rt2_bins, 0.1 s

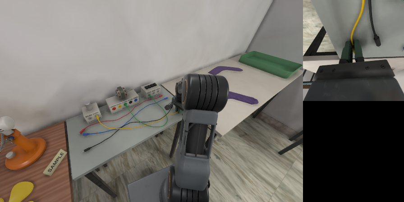R 447 -225 16, 5 -10 -99, 94 35 1, 10. Base. Camera 18 137 589, 68 -26 -68, -36 -93 0

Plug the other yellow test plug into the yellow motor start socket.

0 128 129 131 128 128 129 255 128 128 128
